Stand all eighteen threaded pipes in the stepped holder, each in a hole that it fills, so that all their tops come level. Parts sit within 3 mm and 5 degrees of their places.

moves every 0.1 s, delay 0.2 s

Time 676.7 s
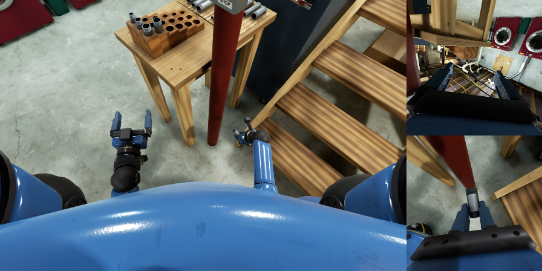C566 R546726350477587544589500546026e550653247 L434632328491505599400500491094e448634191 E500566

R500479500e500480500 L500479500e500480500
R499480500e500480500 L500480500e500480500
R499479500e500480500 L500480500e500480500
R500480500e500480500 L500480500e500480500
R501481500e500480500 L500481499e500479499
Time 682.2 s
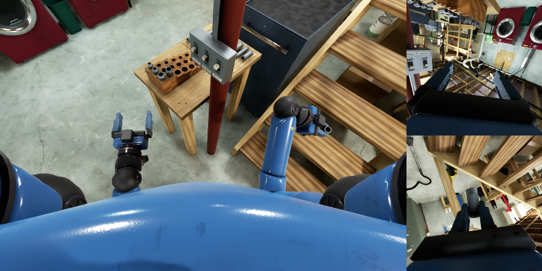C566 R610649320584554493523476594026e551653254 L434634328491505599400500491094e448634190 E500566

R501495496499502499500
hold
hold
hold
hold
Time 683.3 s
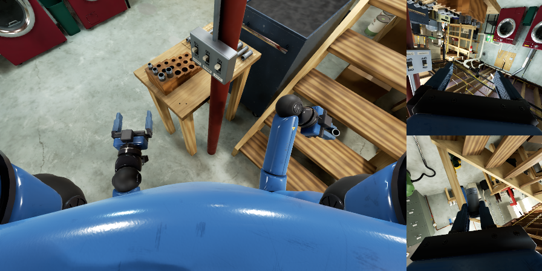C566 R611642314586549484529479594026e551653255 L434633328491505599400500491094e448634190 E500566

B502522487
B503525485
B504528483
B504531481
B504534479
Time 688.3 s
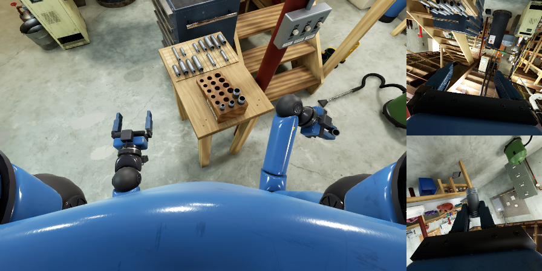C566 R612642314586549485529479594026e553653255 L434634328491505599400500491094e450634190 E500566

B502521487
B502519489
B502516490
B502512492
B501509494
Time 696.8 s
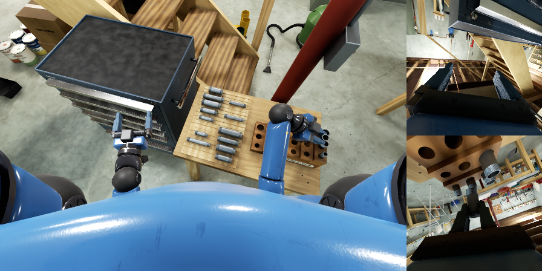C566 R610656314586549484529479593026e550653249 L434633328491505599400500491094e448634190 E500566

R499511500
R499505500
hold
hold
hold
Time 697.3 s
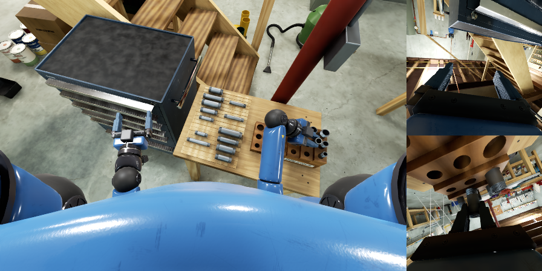C566 R610664315586549485529479594026e550653247 L434633328491505599400500491094e448634190 E500566

R500500501
R500503502500500501500
R500504503501499502500
R499504503
R499504502
R500505501
R500505500
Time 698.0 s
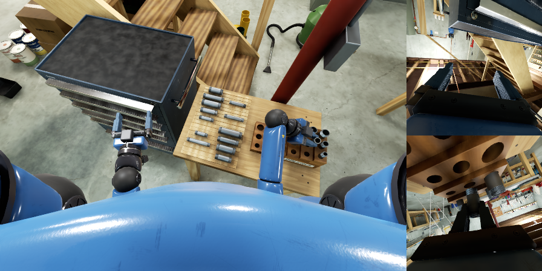C566 R610666316585551486528479594026e550653247 L434633328491505599400500491094e448634190 E500566

R500505499
R500505499
R499505499
R499504499499500501500
R500504500496500502500
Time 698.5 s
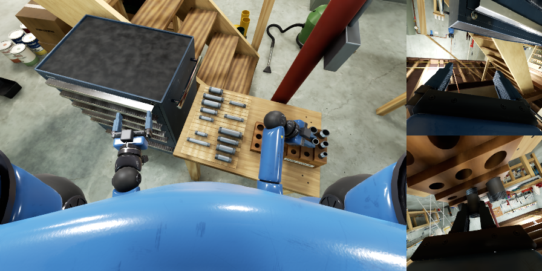C566 R610669316585551486528479594026e550653247 L434633328491505599400500491094e448634190 E500566

R500504501494500502500
R500504501493501502500
R500504501492501503500
R501503502492500503500
R501504502493500502500
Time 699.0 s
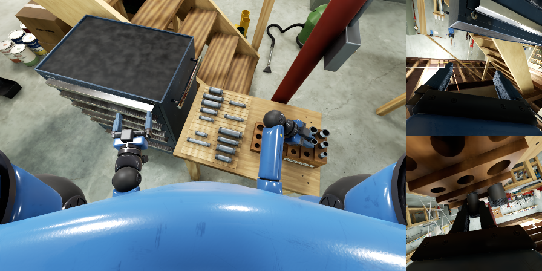C566 R610671317584551482529486595026e550653249 L434634328491505599400500491094e448634190 E500566

R500504501495500502500
R500503501496500502500
R500503501497500501500
hold
hold
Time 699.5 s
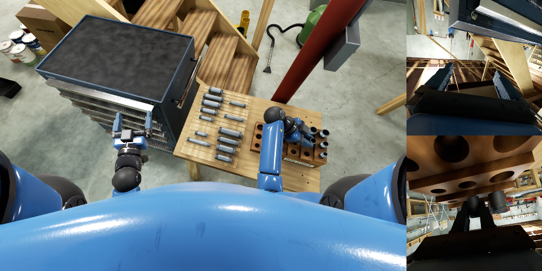C566 R610673318582552476529498596026e551653254 L434633328491505599400500491094e448634190 E500566

R500503500500500502500
R500503500500500502510
R500502500500500502509
hold
R501499500
hold
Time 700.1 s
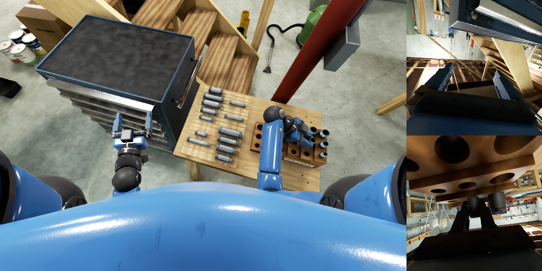C566 R610673318582552475529500596034e551653255 L434634328491505599400500491094e448634190 E500566

R500498500
R499496500
R495491502
R489487506501499500500
R479488513504498504500
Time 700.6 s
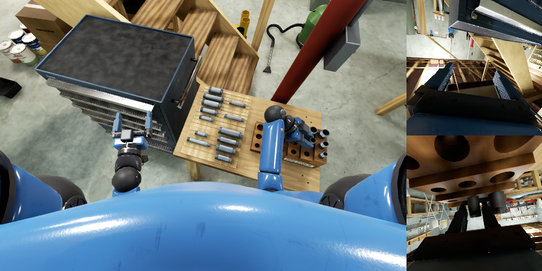C566 R611672318581552475529500596035e551653255 L434633328491505599400500491094e448634190 E500566

R470494519508496510500
R463506524511494515500
R458516527513492519495
R454521526514492521500
R451521523513493523500
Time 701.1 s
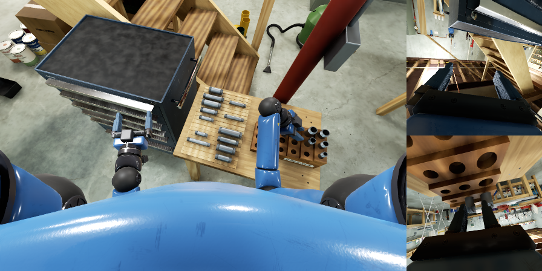C566 R597669326575565486523493597035e550653257 L434633328491505599400500491094e448634190 E500566

R448519520512494524500
R445518517511495525500
R442515514510495525500
R440511511508496526500
R438507506506497527500
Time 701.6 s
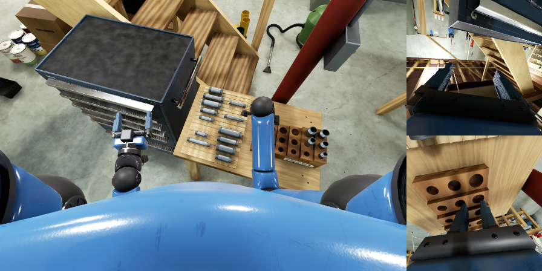C566 R569680338541590512517479596030e549653256 L434633328491505599400500491094e448634190 E500566

R438503503505498527500
R438499499503498527500
R438496495502499528500
R439492491500499528500
R442488488498499527500
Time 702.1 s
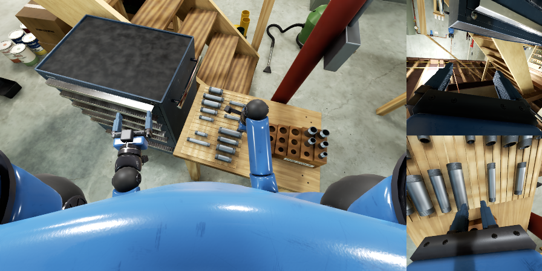C566 R536683341493597523523479595030e549653253 L434633328491505599400500491094e448634190 E500566

R449487487496500525500
R457489488496500521500
R469493491497500515500
R480497494497500510500
R489500497498500506500
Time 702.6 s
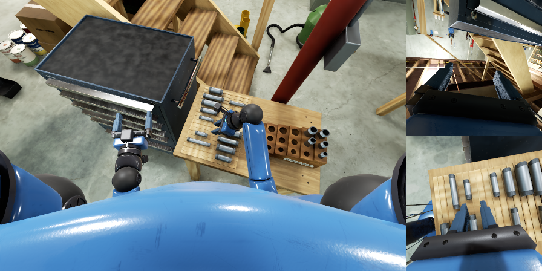C566 R506677335451585519529495596030e550653249 L434633328491505599400500491094e448634190 E500566

R496501499
R499501500
hold
hold
R493506503
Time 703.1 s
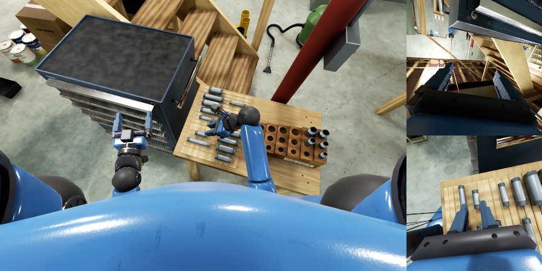C566 R501676333443580517529500596030e550653248 L434633328491505599400500491094e448634190 E500566

R487514506500499500500
R487523506
R491528505
R495526502
R498521500501500501500
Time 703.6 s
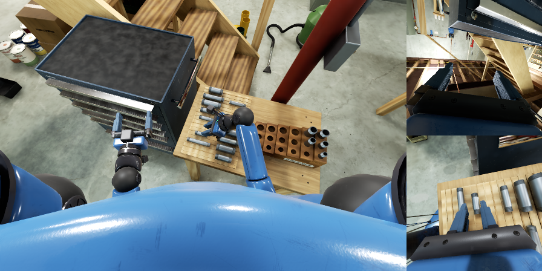C566 R496682335443580516528500596030e549653250 L434633328491505599400500491094e448634190 E500566

R499515500
R500509500
hold
hold
R500500500500500499483
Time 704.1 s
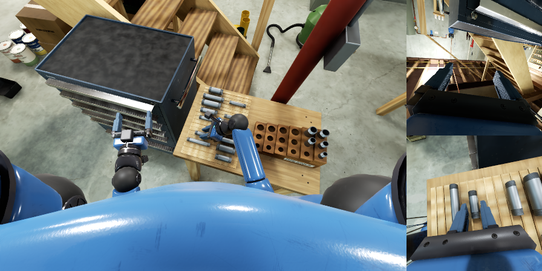C566 R495693336442580517528500596030e549653249 L434633328491505599400500491094e448634190 E500566

hold
R500499500500500500500
hold
hold
hold
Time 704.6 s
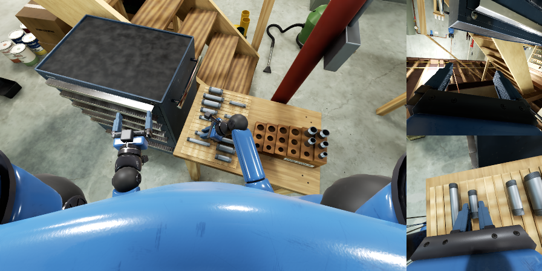C566 R495693336442580517528500596021e549653249 L434633328491505599400500491094e448634190 E500566

hold
R500500500500500500490
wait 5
R501490500
R504481499500500499500
R513474496502500494500
R525471493503500488500
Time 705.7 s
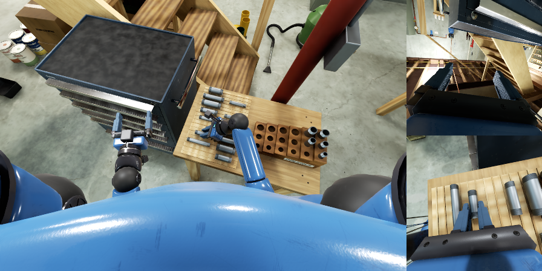C566 R495690336443580517528500596020e549653249 L434633328491505599400500491094e448634190 E500566

R542472488504500481500
R556475484504501476500
R563479483504502475500
R566483483504502474500
R567486482502502474500
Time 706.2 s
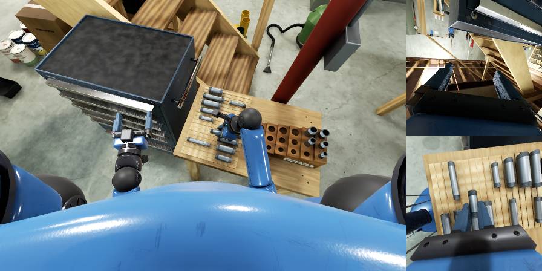C566 R513677331466591523527486595020e550653245 L434633328491505599400500491094e448634190 E500566

R567487482501503474500
R567489483500503474500
R568490482498503474500
R569491481496504473500
R569492481495504473500
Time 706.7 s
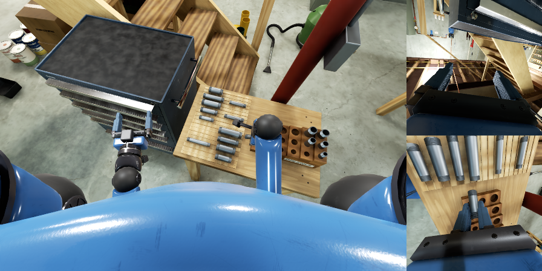C566 R553669321516595528519470593020e551653237 L434633328491505599400500491094e448634190 E500566

R569492482495503474500
R568493482493502474500
R563495482492501473500
R554497484492501474500
R539499489493500479500
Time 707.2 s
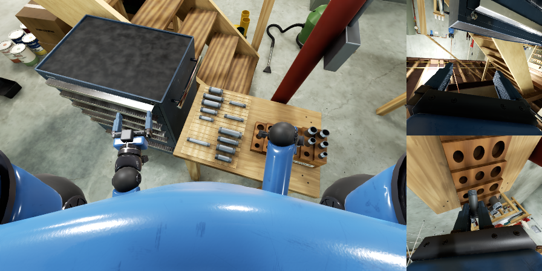C566 R591664311560578517510472595020e549652230 L434633328491505599400500491094e448634190 E500566

R525501493494500485500
R514502496497500491500
R506502499
hold
hold
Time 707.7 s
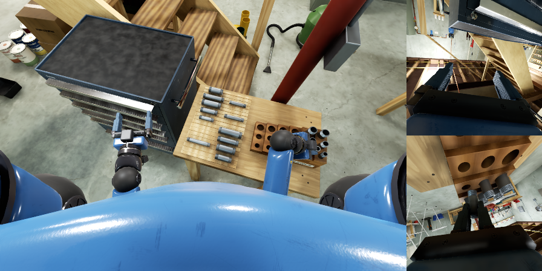C566 R607665307580559510503479598020e546651225 L434633328491505599400500491094e448634190 E500566

hold
R500500498
R499501496
R499502495
R499503496
R500503497
R500504498
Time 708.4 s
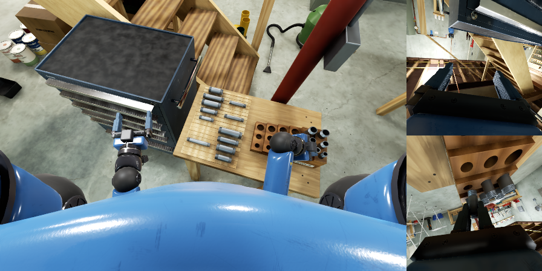C566 R607665306580559510503479598020e546650223 L434633328491505599400500491094e448634190 E500566

R500505499
R500505500500499500500
R500505500
R500505499
R500504498499500500500
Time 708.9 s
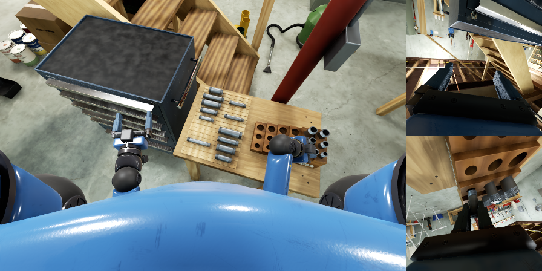C566 R607668305580559511503479598020e545650222 L434633328491505599400500491094e448634190 E500566

R500503500497500500500
R499504500495501501500
R499505501493501501500
R500505501492500501500
R500504501492500500500
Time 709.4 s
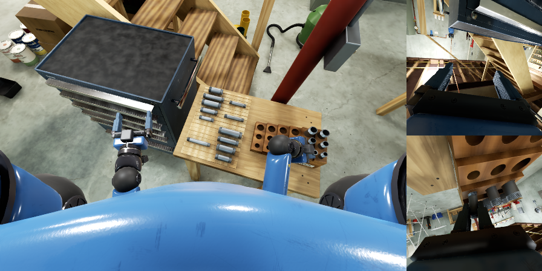C566 R607670305580559508503482598020e546650223 L434634328491505599400500491094e448634190 E500566

R500504501493500500500
R500504502494500500500
R500504502494500501500
R499503501496500501500
R499502501498500500500
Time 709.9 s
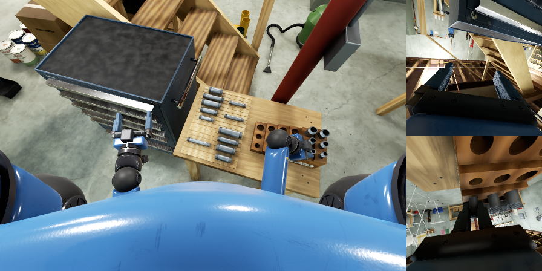C566 R607673306580560500503496600020e547651228 L434633328491505599400500491094e448634190 E500566

hold
R500502500
hold
R500502500500500501510
R500501500500500501509
R500500500
hold
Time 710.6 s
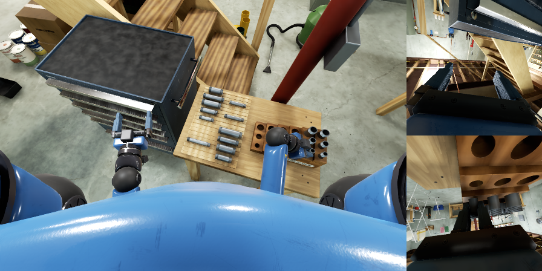C566 R607673307580560498503500600020e548652230 L434634328491505599400500491094e448634190 E500566

R500498500
hold
R495496501
R488492502
R479491509503500503500
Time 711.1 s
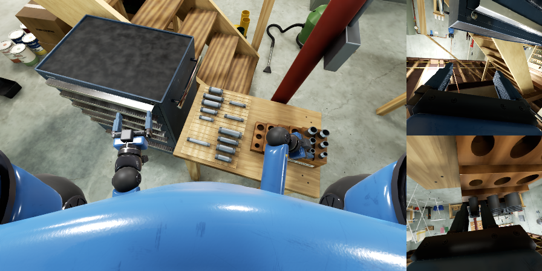C566 R607673307580560498503500600029e547652230 L434633328491505599400500491094e448634190 E500566

R471492518507501508500
R463495529510501513500
R457499541514501518500
R455502547515501521511
R455503549514499522500
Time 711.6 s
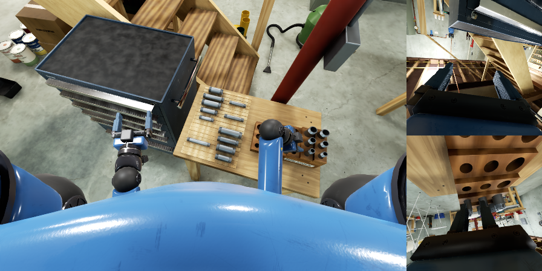C566 R593669314572569503504491600029e550653236 L434633328491505599400500491094e448634191 E500566

R456504549513498522500
R457504549512498522500
R457505550510497522500
R457506550508496523500
R458507550506496523500
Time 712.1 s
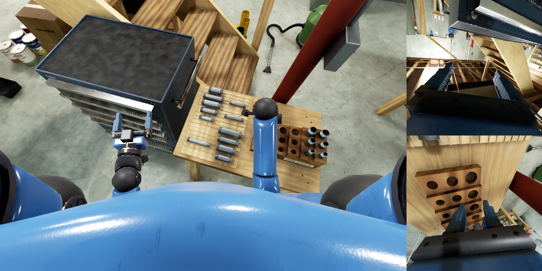C566 R569671340540588524511470595040e549653254 L434633328491505599400500491094e448634190 E500566

R459507550504496523500
R459507549501497524500
R459507549499497524500
R459507549497497524500
R460508550496498524500
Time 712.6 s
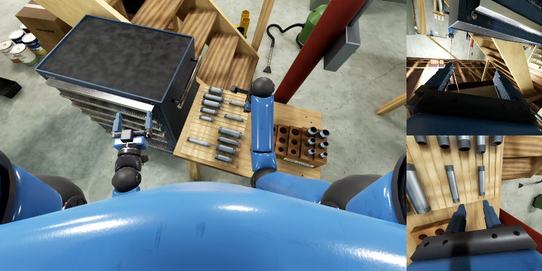C566 R545675367499595532519469593040e549649274 L434633328491505599400500491094e448634190 E500566

R463508546495499524500
R468508540493500524500
R475507532493501522500
R483505523495502517500
R490504514497502511500
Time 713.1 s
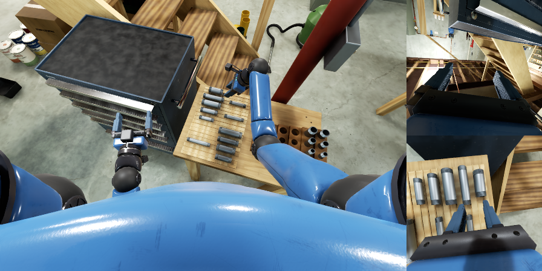C566 R524680392457588521526489596040e550636300 L434633328491505599400500491094e448634190 E500566

R495502506499501506500
R499501502
hold
R500500500
hold
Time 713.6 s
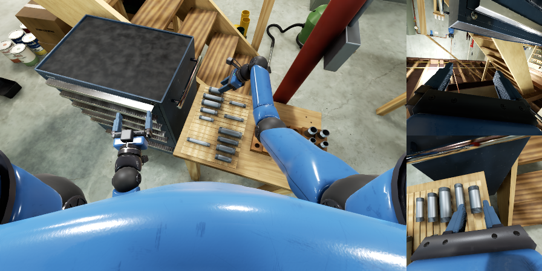C566 R518682399442580517528500596040e551629309 L434633328491505599400500491094e448634190 E500566

hold
R494502502
R488506505
R488512505
R490516504
R494516503
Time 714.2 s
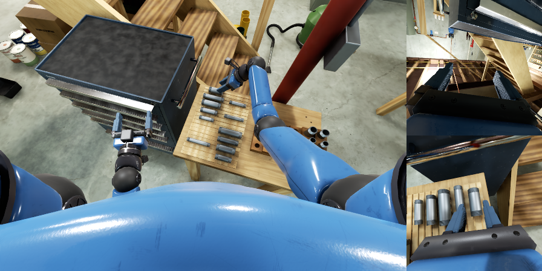C566 R516684400442580518529500596040e550628310 L434633328491505599400500491094e448634190 E500566

R498514501499501500500
R500510500
R501506500
hold
R500500500
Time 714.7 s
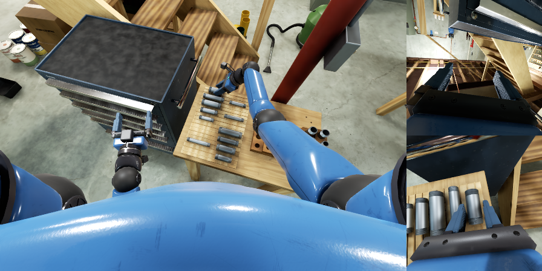C566 R513692401442580517529501596040e548624314 L434633328491505599400500491094e448634190 E500566

R500500500501500499482
R500500499
R500500499500500500500
hold
hold
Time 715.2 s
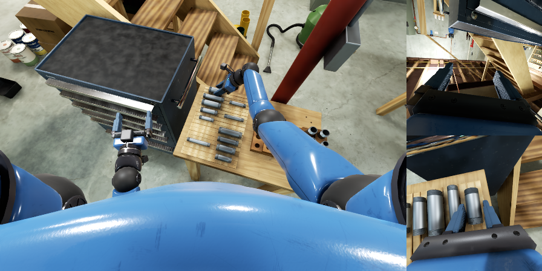C566 R513692401443580518529500596040e548624313 L434633328491505599400500491094e448634190 E500566

hold
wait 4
R500491499
R502482498500500499500
R509475493501499494500
R517472486503499489500
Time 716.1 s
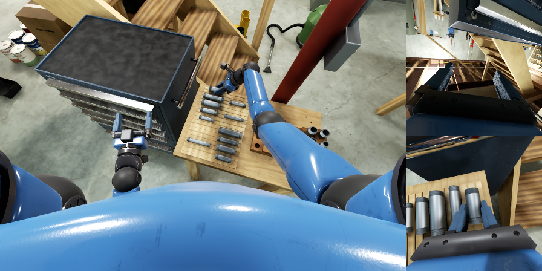C566 R513690400443580518529500596032e548625313 L434634328491505599400500491094e448634190 E500566

R527474477504500485500
R536478470504501481500
R542482465503501478500
R547485462503501476500
R552487460503502475500
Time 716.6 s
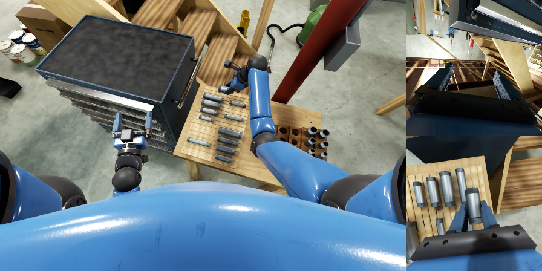C566 R527677390467591524528486595032e549637299 L434633328491505599400500491094e448634190 E500566

R553489459501502475500
R553490458500503474500
R554491458499503474500
R555492458497503474500
R555493458495503474500
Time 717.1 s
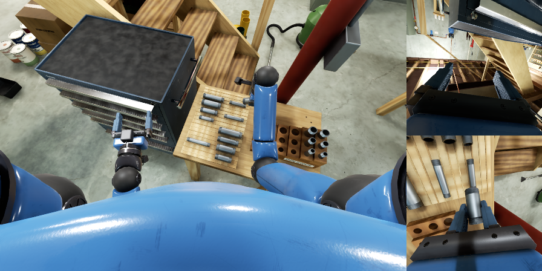C566 R553671370508596528522471593032e549647280 L434633328491505599400500491094e448634190 E500566

R555494458495503474500
R555495458494502475500
R553496459492502475500
R548498463491501474500
R539500470492500476500
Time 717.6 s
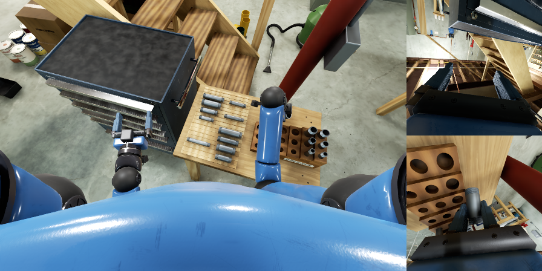C566 R586667345556581519511471595032e550652263 L434633328491505599400500491094e448634190 E500566

R527501479494500481500
R516502487495500488500
R507502494
R502502498
R500501500500500499500
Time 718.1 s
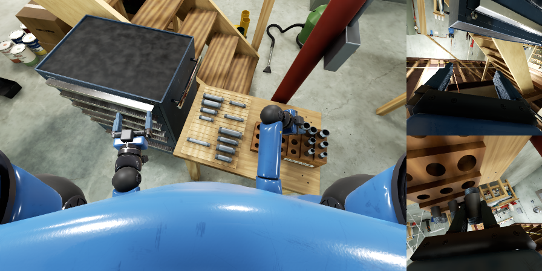C566 R602667332580559510503479598032e550653250 L434633328491505599400500491094e448634190 E500566

R500500500
hold
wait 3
R500501500
R499503500501500499500
R499505500
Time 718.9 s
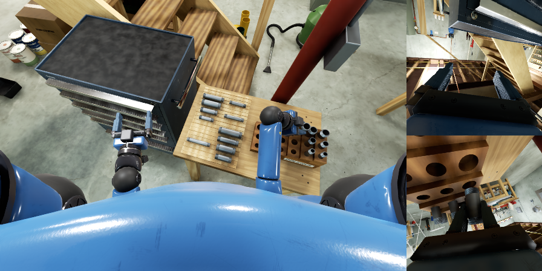C566 R603668332580559510503480598032e550653249 L434633328491505599400500491094e448634190 E500566

R499505499
R500505499
R500505499
R500504499
R499504499499500500500
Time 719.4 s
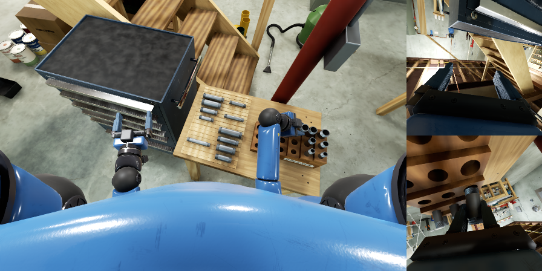C566 R602671332581558510503479598032e550653248 L434633328491505599400500491094e448634190 E500566

R500504500497500500500
R500504500495500500500
R500503501493500500500
R500503502491500500500
R500503502491501501500
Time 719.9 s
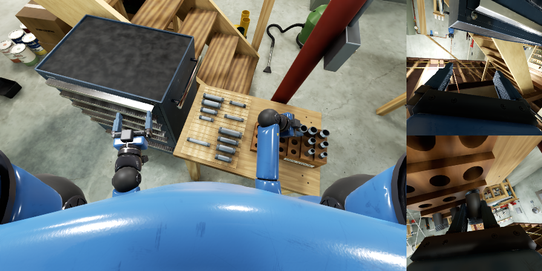C566 R602673332581558509502482598032e550653249 L434634328491505599400500491094e448634190 E500566

R500504502493500501500
R500504502494500500500
R500503502495500500500
R500502501497500500500
hold
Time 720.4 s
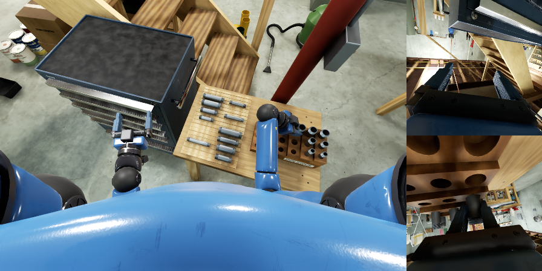C566 R602676334580559499503497600032e550653255 L434633328491505599400500491094e448634190 E500566

hold
R500500500500500500510
R500500500500500500509
R500499500
R500498500
R500497500
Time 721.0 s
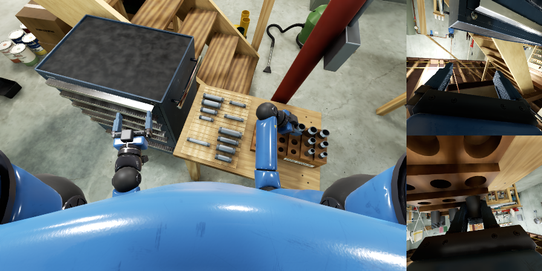C566 R602676334580559498503500600032e551653257 L434634328491505599400500491094e448634190 E500566

R499497500
R494495500
R488493499501500501500
R480492497505500505500
R471492495509501511500
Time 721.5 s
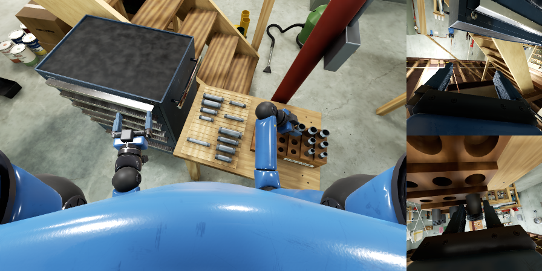C566 R601674334580559498503500600041e550653257 L434633328491505599400500491094e448634190 E500566

R463495490513501516500
R457498486516501519492
R456501483516500521500
R456503482514499522500
R456504481511498522500
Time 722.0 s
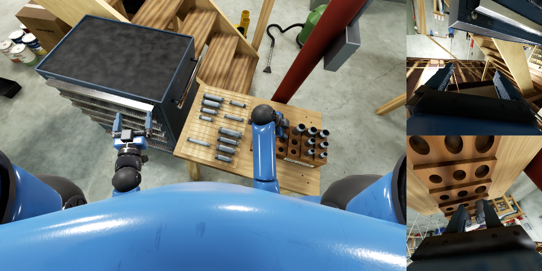C566 R582671329562577513507479597041e550653248 L434633328491505599400500491094e448634190 E500566

R456505481509497523500
R457507481507497523500
R457508480504497524500
R457508479501497525500
R458508479499497525500
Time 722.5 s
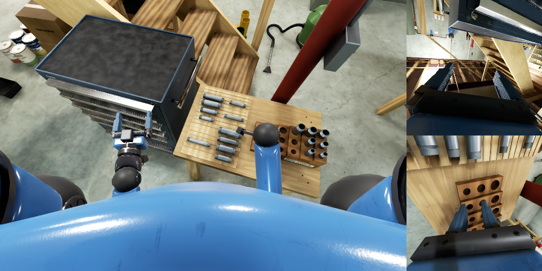C566 R558674318525592530515466593033e552652230 L434633328491505599400500491094e448634190 E500566

R458510480496497525500
R459510481494498526500
R463510483492500527500
R468509485491500526500
R477508490492501522500
